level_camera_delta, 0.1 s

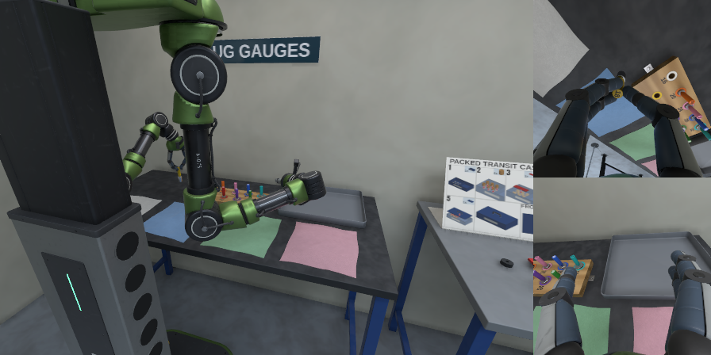R 119 396 925, 19 37 91, 98 0 -20, 126, tips 0 -75 146, 12 74 147, -12 74 147. L -426 412 1141, -1 100 0, 87 1 50, 2, tips 0 8 145, 12 -8 146, -12 -13 146. Base. Camera 577, 0 38 93, 100 -1 0

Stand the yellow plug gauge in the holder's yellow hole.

R500500500i500500500 L559500494499514500498t500492496i500505499m500509497 B500500500
